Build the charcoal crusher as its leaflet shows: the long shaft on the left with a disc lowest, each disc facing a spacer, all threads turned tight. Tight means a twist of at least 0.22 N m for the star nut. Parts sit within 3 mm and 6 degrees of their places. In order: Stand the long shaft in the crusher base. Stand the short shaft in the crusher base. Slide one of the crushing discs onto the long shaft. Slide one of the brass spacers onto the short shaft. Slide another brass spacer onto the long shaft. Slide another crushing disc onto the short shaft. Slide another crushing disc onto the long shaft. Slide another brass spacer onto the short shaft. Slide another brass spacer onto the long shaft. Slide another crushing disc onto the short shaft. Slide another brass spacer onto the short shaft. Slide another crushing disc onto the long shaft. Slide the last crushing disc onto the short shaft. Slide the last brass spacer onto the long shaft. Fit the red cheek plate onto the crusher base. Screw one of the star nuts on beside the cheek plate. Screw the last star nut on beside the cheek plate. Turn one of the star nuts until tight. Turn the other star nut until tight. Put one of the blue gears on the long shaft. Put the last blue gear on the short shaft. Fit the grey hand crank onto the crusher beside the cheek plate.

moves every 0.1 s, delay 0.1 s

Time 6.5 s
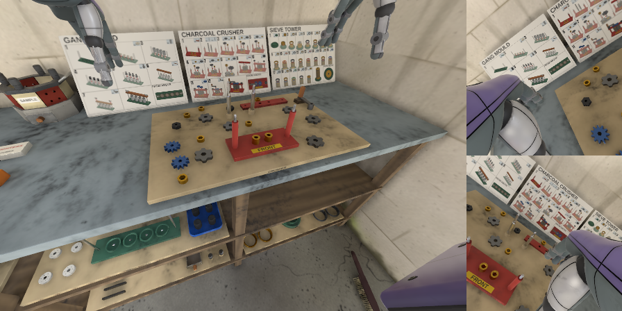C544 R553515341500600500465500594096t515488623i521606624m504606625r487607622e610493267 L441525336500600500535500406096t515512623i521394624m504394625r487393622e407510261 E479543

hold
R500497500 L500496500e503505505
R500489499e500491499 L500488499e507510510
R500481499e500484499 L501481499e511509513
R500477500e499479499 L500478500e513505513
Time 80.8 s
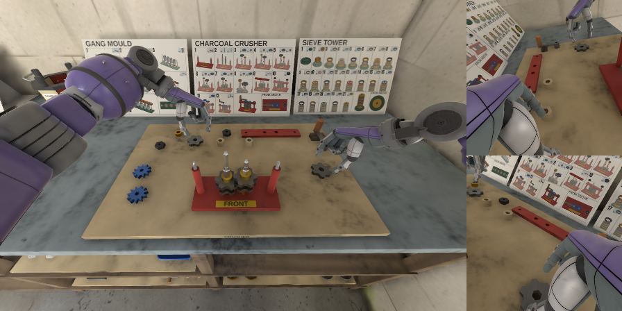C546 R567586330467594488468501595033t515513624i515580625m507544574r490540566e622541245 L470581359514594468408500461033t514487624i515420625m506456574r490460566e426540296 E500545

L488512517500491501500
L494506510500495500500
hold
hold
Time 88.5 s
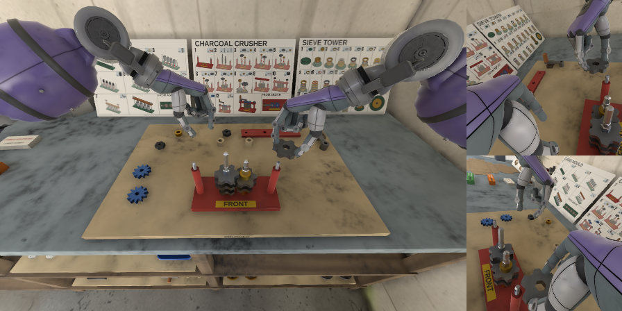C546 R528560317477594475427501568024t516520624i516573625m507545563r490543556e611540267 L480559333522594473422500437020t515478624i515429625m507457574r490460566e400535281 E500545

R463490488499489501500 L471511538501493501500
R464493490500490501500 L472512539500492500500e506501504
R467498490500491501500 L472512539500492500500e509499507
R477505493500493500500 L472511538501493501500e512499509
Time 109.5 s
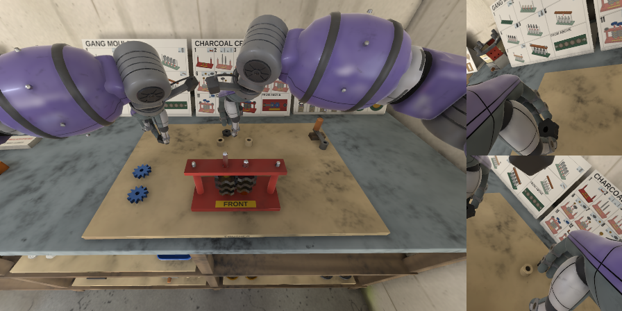C546 R498567346501600499461501592039t515520624i523574626m506574625r490540566e577526295 L451572340501600501567500425023t515472624i523433625m506433625r490457555e402531284 E500545

R494526542500486500500 L510493489500495500500e507484505
R494526541500487500500 L510493489500495500500e506485504
R494523538501488501500 L509493489500495500500e508483504
R496518531502490501500 L510492489500495500500e508482504
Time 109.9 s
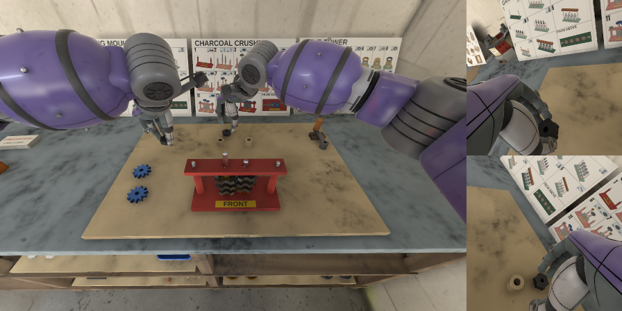C546 R496578364501600499443502582040t515519624i523575626m506575625r490540566e568532298 L456570335501600501572500431023t515472624i523433625m506433625r490457555e405525285 E500545

R497515521501493500500 L510494489499495500500e509484504
R498508511 L510493489499495500500e509482503
L510492489500495499500e509481502
L510493489500495500500e509483502
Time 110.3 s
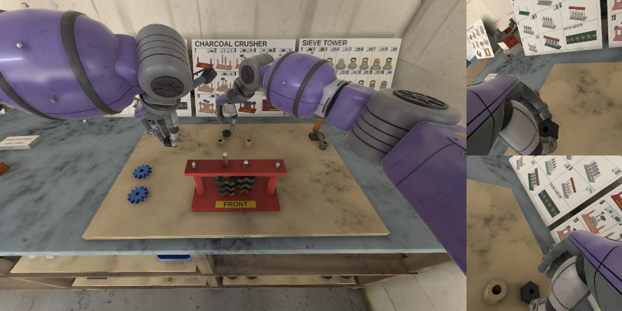C546 R494584374500600500434500575040t515519624i523575626m506575625r490540566e559536299 L460567331501600501578500437023t515472624i523433625m506433625r490457555e409517287 E500545

R500500500 L510493489500495500500e511482502
L510493489500494500500e511480501
L510493489500495500500e513481501
L510493489500495500500e511482500
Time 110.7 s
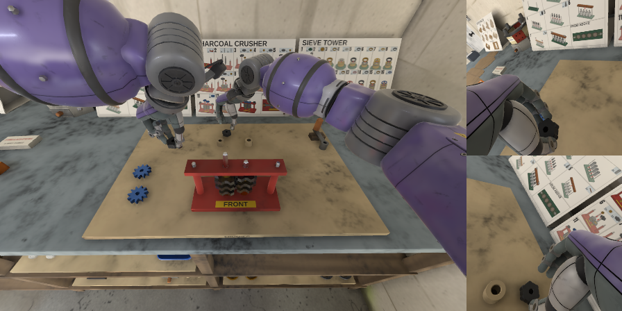C546 R494584374500600500434500575040t515519624i523575626m506575625r490540566e559537300 L464564326501600501583500444023t515472624i523433625m506433625r490457555e414509288 E500545

L510493489499495500500e511481499
L510493489499495500500e513479498
L510493489500494500500e512479497
L509493489500494500500e513481497
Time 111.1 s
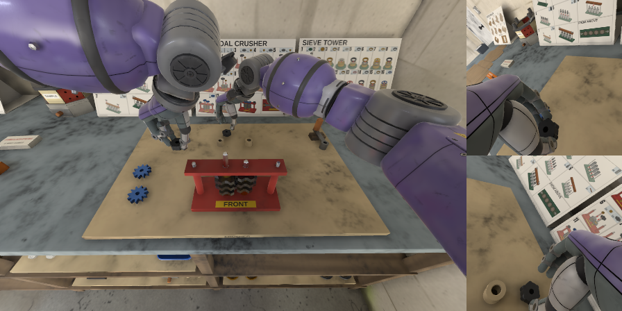C546 R494584374500600500434500575040t515519624i523575626m506575625r490540566e559537299 L469561321501600501587499450023t515472624i523433625m506433625r490457555e419500287 E500545

L510494489500495500500e512487499
L511494489500495499500e511493501
L510495489500495499500e510495501
L509496489500495500500e511493500
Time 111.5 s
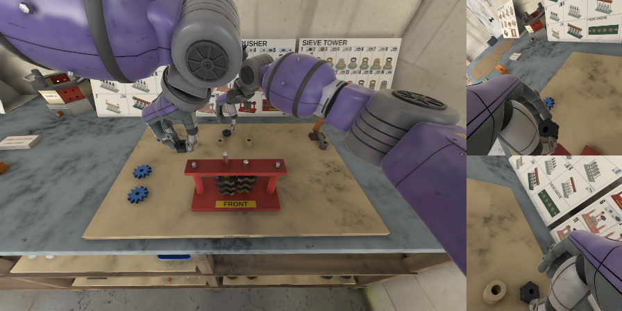C546 R494584374500600500434500575040t515519624i523575626m506575625r490540566e559537300 L473558316502600502591499458023t515472624i523433625m506433625r490457555e425494287 E500545

L509497490499496500500e512491499
L508499491499496500500t501475491e512491499
L507502492500496500500e510492499
L505504495500497500500
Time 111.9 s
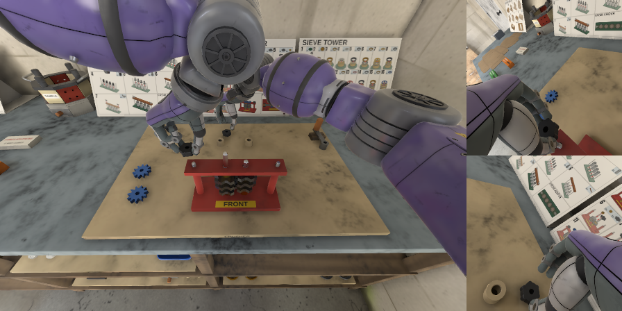C546 R494584374500600500434500575040t515519624i523575626m506575625r490540566e559536300 L477557311502600502593499464023t515472624i523433625m506433625r490457555e429491287 E500545

L503506497500498500500
L501506499
L500505500
hold
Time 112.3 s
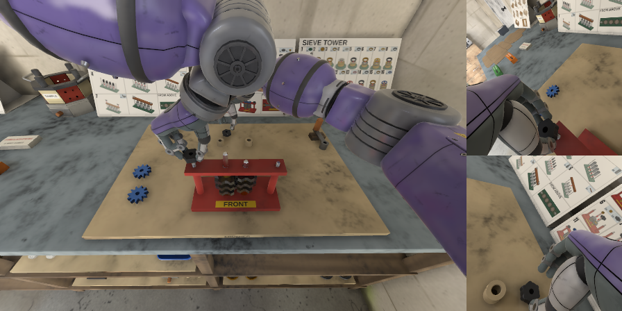C546 R494584374500600500434500575040t515519624i523575626m506575625r490540566e559537299 L478559310502600502594499467023t514472624i523433625m506433625r490457555e432490287 E500545

hold
hold
R500508501500499500500 L501503501499499501500
R500516501500498500500 L501506501498499501500
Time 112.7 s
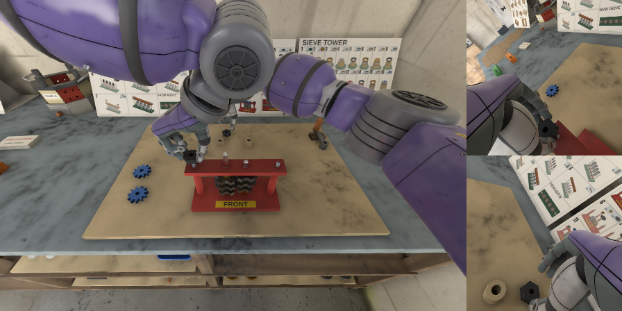C546 R494584374500600500434500575040t515519624i523575626m506575625r490540566e559537300 L478560310502600502594499467023t514472624i523433625m506433625r490457555e432491288 E500545

R500520501 L501509501
R500517501t500503500i500496500m500497500 L500509501t504475491
R500514500t500509500i500491500m500492500 L500506500
R500508500t500512500i500488500m500488500
